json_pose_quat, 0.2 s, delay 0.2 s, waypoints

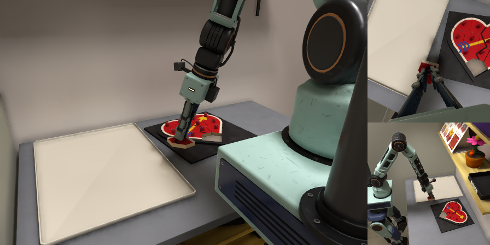R 432 46 890, 25 19 -95, 59 -81 -1, 12. Base. Camera -178 370 1227, 80 -43 -41, -47 -88 2
{"arm": {"position": [0.432, 0.046, 0.890], "rotation": [0.052, -0.939, -0.305, -0.148], "gripper": 0.012}, "base": [0.000, 0.000, 0.000]}

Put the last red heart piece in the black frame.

{"arm": {"position": [0.461, 0.008, 0.893], "rotation": [0.007, -0.988, -0.039, -0.151], "gripper": 0.007}, "base": [0.001, 0.000, -0.001]}
